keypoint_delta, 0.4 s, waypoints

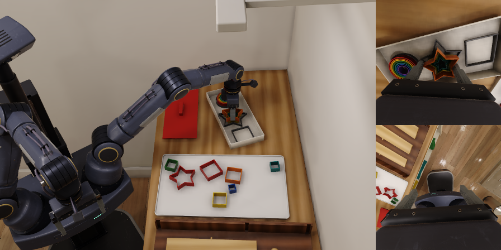R -377 1048 606, 0 100 0, -85 0 -53, 110. L 91 1314 1256, 0 100 0, -3 0 -100, 76. Base. Camera 1358, -6 74 67, 100 8 0

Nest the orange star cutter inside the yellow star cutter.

R500500500500500500500500500 L500513500501501505501501495 B500500500
